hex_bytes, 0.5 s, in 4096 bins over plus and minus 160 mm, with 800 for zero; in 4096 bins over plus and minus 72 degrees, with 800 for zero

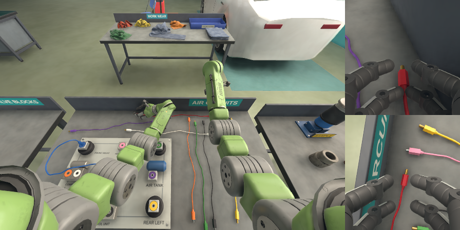R 267 573 561, 30 95 6, 19 0 -98, 19, tips 18 -18 147, 18 18 147, -18 17 147, -18 -17 147. L -239 675 563, -84 48 24, 28 0 96, 20, tips 18 18 147, 18 -18 147, -18 -5 145, -18 12 146. Base. Camera 719, 0 78 63, 100 0 0

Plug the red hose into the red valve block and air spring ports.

7958728AD82E9D07A1D7B8008008008008008008008008008008008008C783D69185570B7D4D77800800800800800800800800800800800800800800800
